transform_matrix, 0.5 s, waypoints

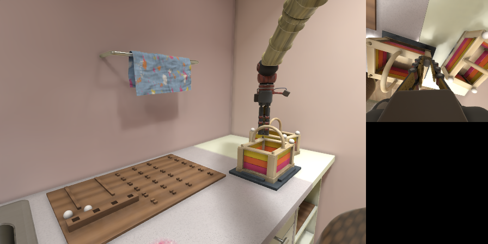R 570 -497 153, -1 0 -100, 42 -91 0, 20. Base. Camera 115 313 351, 78 -60 -18, -61 -79 -1
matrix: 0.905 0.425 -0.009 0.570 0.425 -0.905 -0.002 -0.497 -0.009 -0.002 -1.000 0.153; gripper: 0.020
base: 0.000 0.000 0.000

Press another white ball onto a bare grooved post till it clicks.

matrix: 0.906 0.423 -0.004 0.571 0.423 -0.906 -0.003 -0.497 -0.005 0.001 -1.000 0.141; gripper: 0.010
base: 0.001 0.000 0.000
